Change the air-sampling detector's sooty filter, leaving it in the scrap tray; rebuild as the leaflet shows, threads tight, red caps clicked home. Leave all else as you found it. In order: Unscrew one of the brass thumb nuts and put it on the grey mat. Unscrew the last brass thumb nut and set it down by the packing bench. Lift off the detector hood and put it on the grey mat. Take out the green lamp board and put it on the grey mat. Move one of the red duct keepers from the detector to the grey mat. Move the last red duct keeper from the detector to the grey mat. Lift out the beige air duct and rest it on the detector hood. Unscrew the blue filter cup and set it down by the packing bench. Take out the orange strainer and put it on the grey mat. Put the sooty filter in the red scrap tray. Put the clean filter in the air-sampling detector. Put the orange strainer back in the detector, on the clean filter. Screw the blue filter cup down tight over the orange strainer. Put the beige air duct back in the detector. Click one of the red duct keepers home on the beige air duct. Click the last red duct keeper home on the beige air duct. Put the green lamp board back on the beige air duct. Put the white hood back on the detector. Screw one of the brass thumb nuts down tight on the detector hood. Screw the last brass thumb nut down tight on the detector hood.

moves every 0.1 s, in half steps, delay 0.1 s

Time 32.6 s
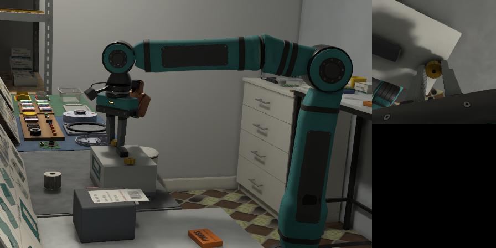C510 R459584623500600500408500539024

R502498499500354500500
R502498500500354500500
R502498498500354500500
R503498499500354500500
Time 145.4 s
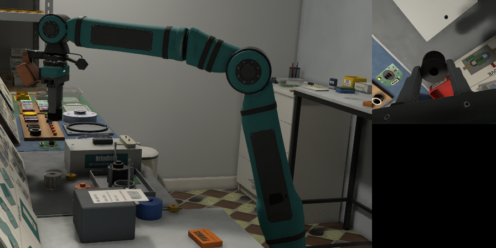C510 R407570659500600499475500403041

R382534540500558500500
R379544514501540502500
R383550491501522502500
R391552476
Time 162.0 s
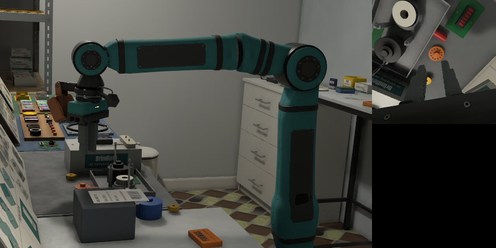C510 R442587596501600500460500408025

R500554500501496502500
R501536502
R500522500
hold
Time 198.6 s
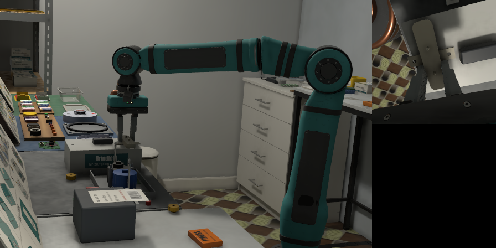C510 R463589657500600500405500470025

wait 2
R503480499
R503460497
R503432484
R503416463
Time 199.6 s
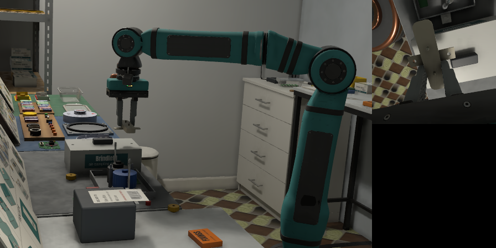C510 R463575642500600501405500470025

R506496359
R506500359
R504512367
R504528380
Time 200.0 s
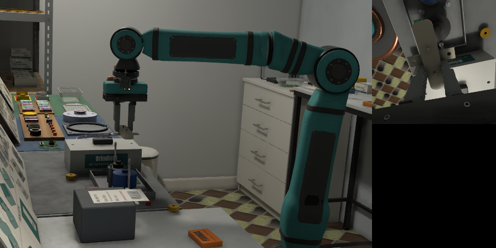C510 R463575620500600501405500470025

R503546409
R505556439
R504556468
R502546486
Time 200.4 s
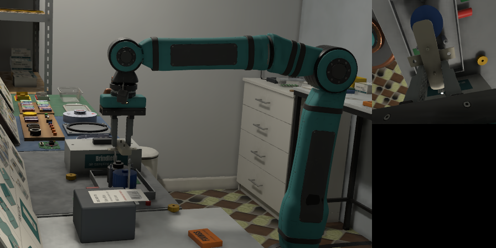C510 R464584607500600500405500470025

R501532496
R502520501
R502510501
hold
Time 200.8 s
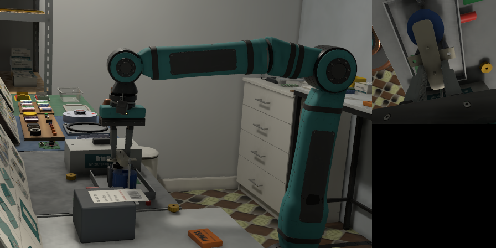C510 R464588607500600500405500470025

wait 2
R502500501
R502502501
R502506501
R502508501
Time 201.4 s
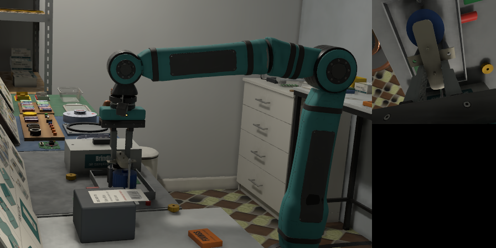C510 R464589607500600500405500470025

R502510501
R502510501
R502510501
R502510501
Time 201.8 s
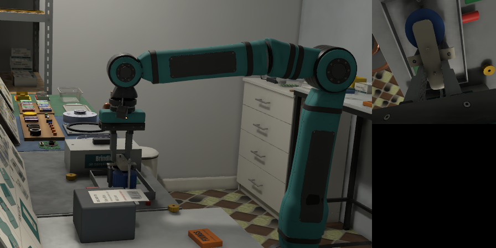C510 R464591607500600500405500470025

R502512501
R502512501
R503508499
R503506499
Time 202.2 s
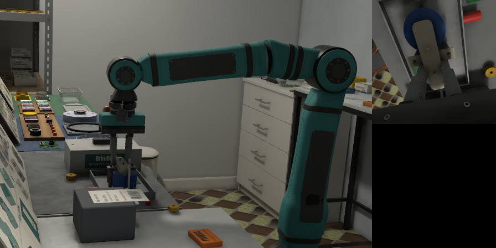C510 R464593607500600500405500470025

R502498501
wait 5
R503498499500500500513
hold
hold
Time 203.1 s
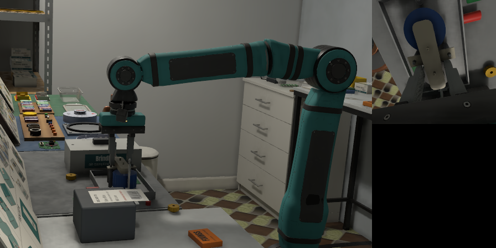C510 R464593607500600500405500470038

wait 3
R502480501
R500460500500498500500
R502432492
R503414476500494500500
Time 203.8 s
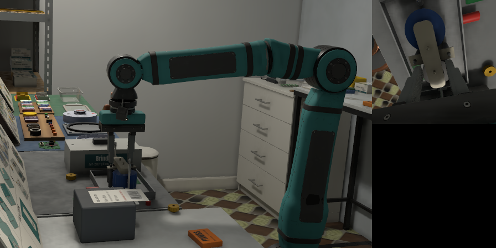C510 R464589607500600500405500470038

R505418445500488500500
R507438414500480500486
R508466386500474500500
R510486373500472500500
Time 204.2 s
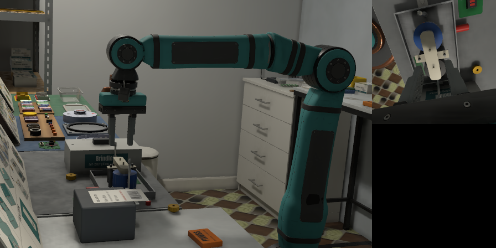C510 R464577597500600500407500463024

R510508369500472500500
R511528375498472499500
R510554395498476499500
R506574421498482499500
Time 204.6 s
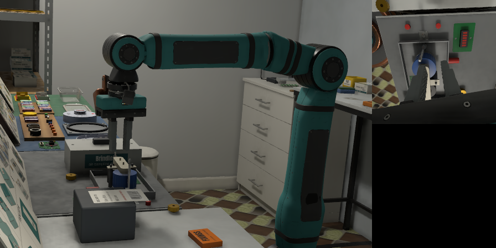C510 R465579577500600501414500448024

R505582451
R503576473498494499500
R502560489
R502544497
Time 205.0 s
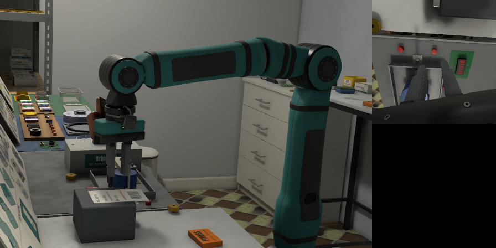C510 R466592568500600501418501443024

R503530499499500502500
R502518501
R502510501
hold
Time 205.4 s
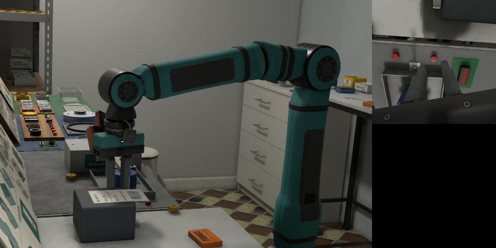C510 R466597568500600500418500443024

hold
hold
hold
R503510502
R503522502
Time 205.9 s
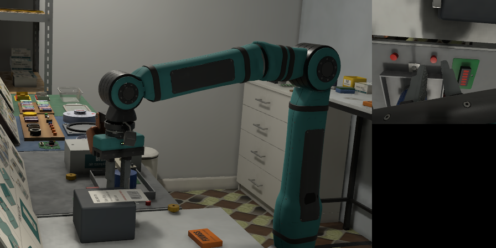C510 R466598568500600500418500443024

R503534502
R502536501
R502532501
R502526501
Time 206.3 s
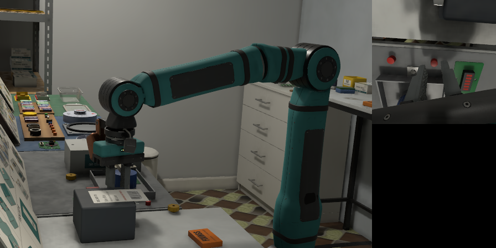C510 R466603568500600500418500443024

R502518501
R502512501
R502506501
hold
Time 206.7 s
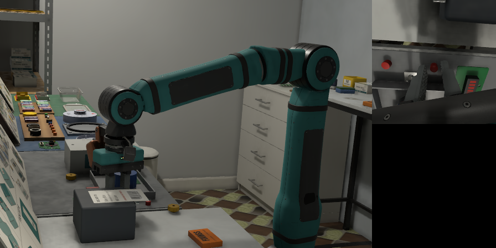C510 R466607568500600500418500443024

hold
R502498501500500500476
hold
hold
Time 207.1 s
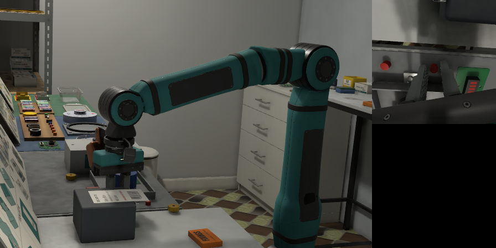C510 R466607568500600500418500443011

hold
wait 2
R502478501
R502456501
R502420501
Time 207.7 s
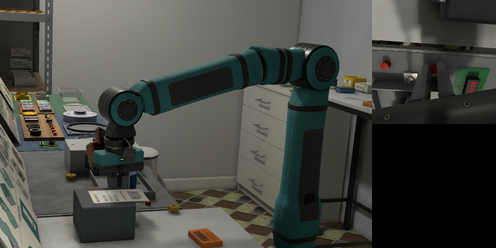C510 R466606568500600500418500443012

R501392503500496500500
R499372516500484500500
R494370533500466500500
R489392559500436500500
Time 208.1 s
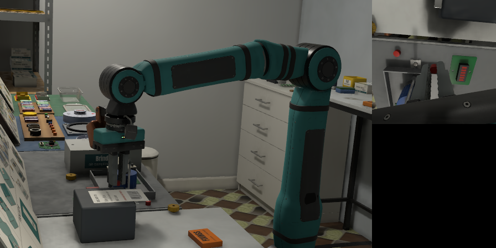C510 R466589569500600500421500439012

R483420581500410500500
R479454599500392500500
R477476607500386500500
R477500608502384499500
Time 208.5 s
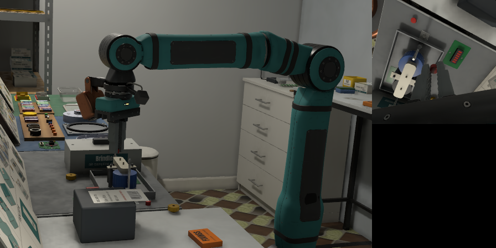C510 R463576582500600499459499409012

R478518605503386501500
R482540584502406502500
R489558560500432502500
R494560533500460500500
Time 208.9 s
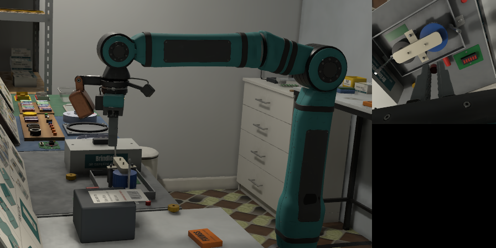C510 R459580598500600500518500402012

R498552518
R500536506
R501524503
R502512501
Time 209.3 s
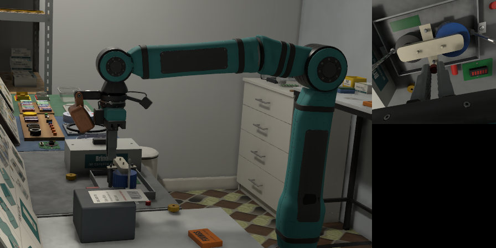C510 R458588601501600500530500405012

hold
hold
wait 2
R502502501
R502506501
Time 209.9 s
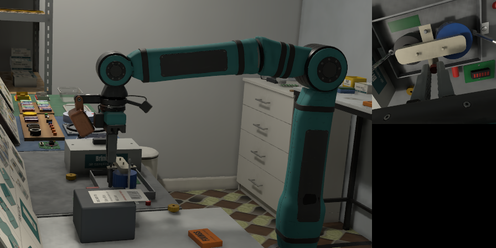C510 R458589601500600500530500405012

R502508501
R502510501
R502510501
R502510501
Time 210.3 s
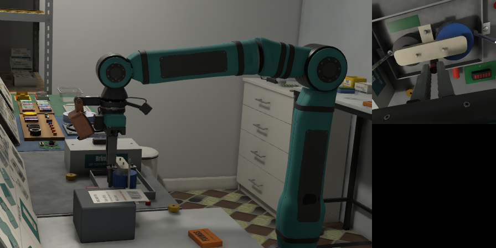C510 R458591601500600500530500405012

R502510501
R502510501
R502510501
R502512501
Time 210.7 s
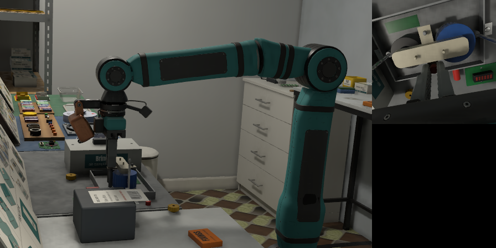C510 R458593601500600500530500405012

R502512501
hold
hold
R502506501
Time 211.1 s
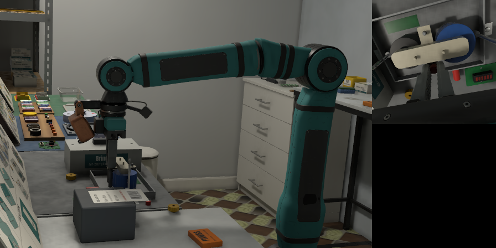C510 R458593601500600500530500405012

R502500501502500501513
hold
R502498501
hold
hold
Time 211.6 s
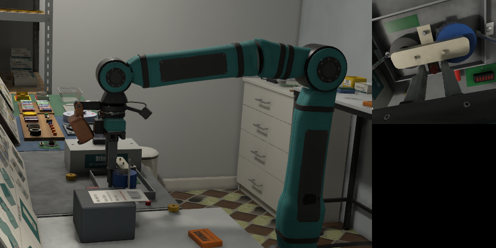C510 R458593601500600500530500405025

hold
R502480501
R503462499
R509432492
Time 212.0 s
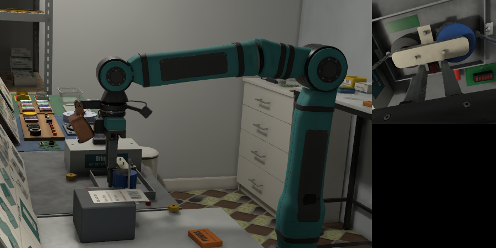C510 R458591601500600500530500405025

R521416481
R542418459
R564434438500502500500
R580460420498504499500
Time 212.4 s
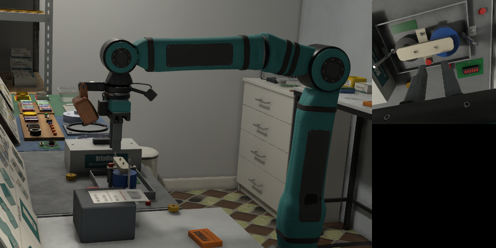C510 R464579595500600501530501405025

R586482412
R588510410498504499500
R584532415500504500500
R571558429
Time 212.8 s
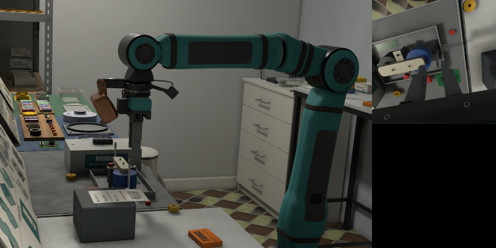C510 R477578581499600500528501404025

R552576449498504499500
R532580469
R517574484
R508558494
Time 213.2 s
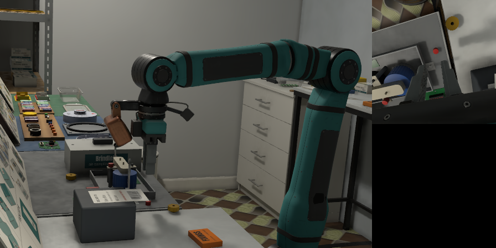C510 R484591574500600500526500404025

R504542499
R504528501
R504518501
hold
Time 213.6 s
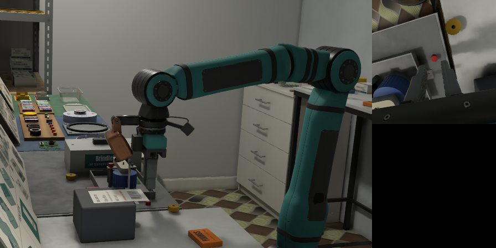C510 R484597574500600500526500403025

hold
hold
hold
R500512500
R500524500
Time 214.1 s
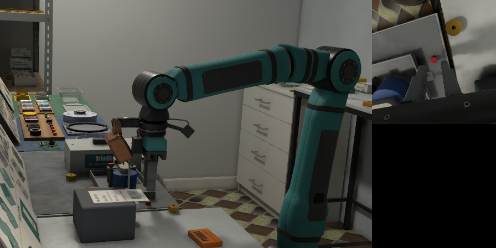C510 R484598574500600500526500403025

R500536500
R502538501
R501532502
R501526502
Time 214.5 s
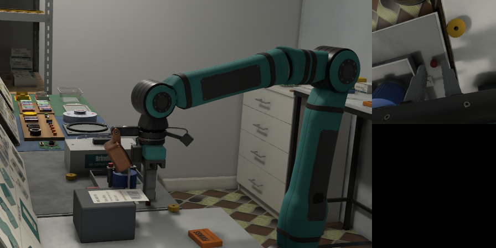C510 R484604573500600500526500403025

R501518502
R502512501
hold
hold
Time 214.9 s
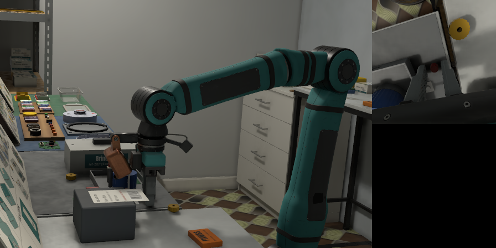C510 R484607574500600500526500403025

hold
R502498501500500500476
hold
hold
hold
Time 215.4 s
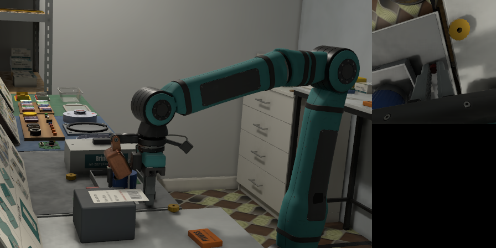C510 R484607574500600500526500403012

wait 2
R502480501
R502460501
R502428501
R501402502
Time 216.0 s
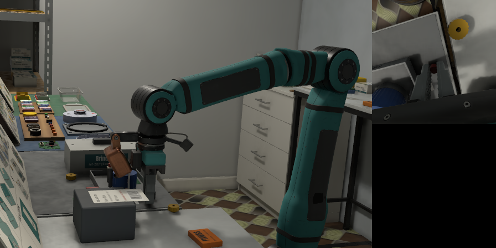C510 R484603573500600500526500403012

R497382512
R491376525
R482390553501498498500
R470412579501496498500
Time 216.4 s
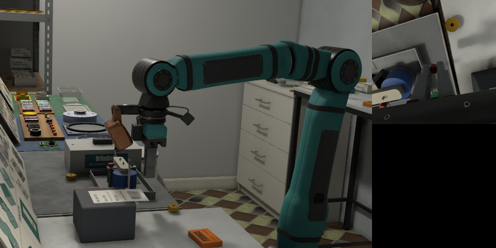C510 R483585576500600499526500403012

R461444603502494501500
R455472616502494501500
R456504616
R460530605502496501500
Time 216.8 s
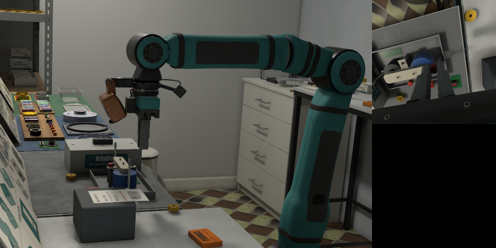C510 R477576592500600499529499404012

R472550579
R482560551
R492556527
R498546512
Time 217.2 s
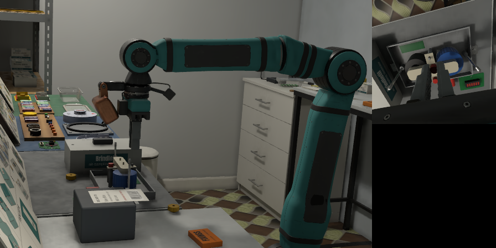C510 R472584604500600500530500405012

R500530506
R501520503
hold
hold
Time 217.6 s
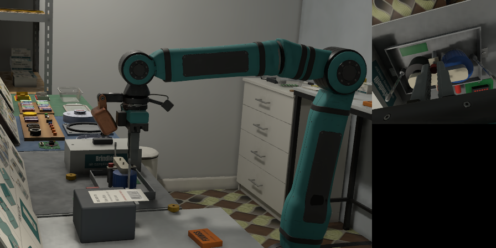C510 R472589605500600500530500405012

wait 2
R502500501
R502504501
R502508501
R502510501
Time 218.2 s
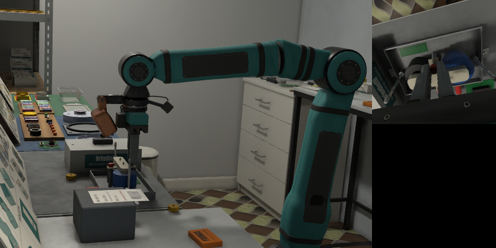C510 R472590605500600500530500405012

R504510501
R504510501
R502510501
R502510501
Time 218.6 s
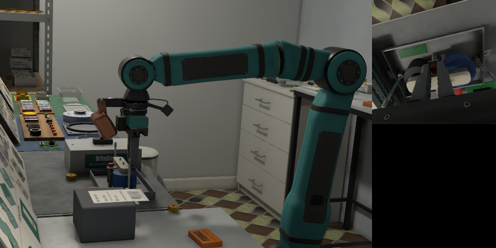C510 R472592605500600500530500405012

R502510501
R502512501
hold
R502512501
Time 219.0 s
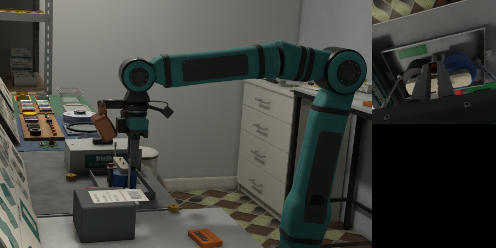C510 R472593605500600500530500405012

hold
R502498501500500500500
hold
hold
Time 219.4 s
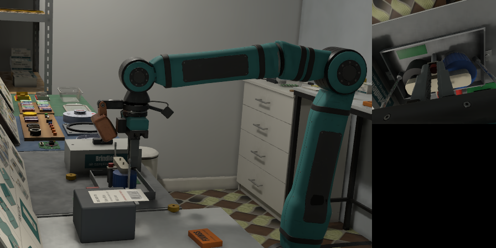C510 R472593605500600500530500405012

hold
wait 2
R502498501500500500513
hold
hold
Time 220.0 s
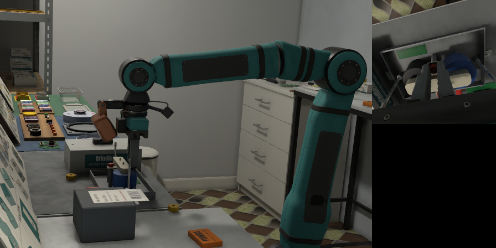C510 R472593605500600500530500405025

hold
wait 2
R502480501
R500460500
R493430489
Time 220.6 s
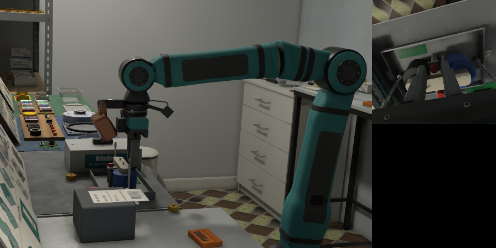C510 R472591605500600500530500405025

R485414474
R465418447
R447438422501500498532
R432464403
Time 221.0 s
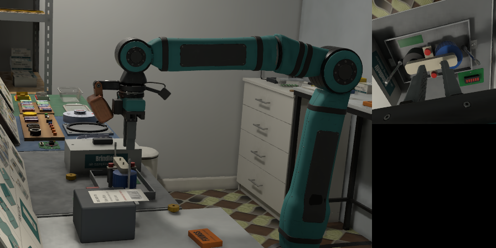C510 R467578598500600500530500405026

R425488392
R426508390
R429526393
R440552412
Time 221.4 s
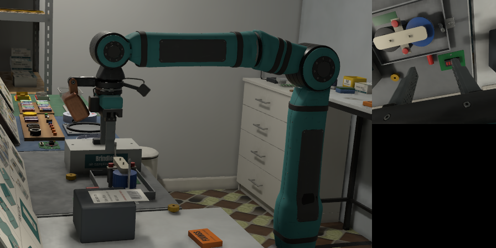C510 R454578581501600501530500405057

R453572430
R472582457
R486576477
R496562492
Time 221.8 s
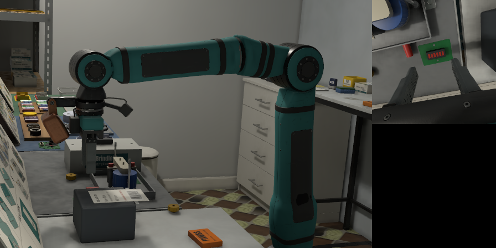C510 R448590571501600501530500405057

R500546500
R502530501
R502518501
R502508501
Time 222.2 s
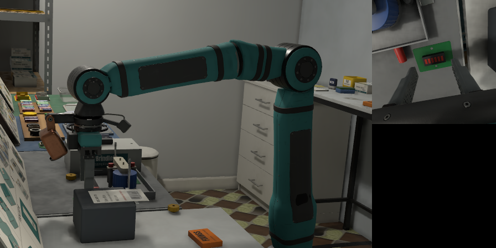C510 R448597571501600500530500405057

hold
hold
hold
R501510503
R499524502
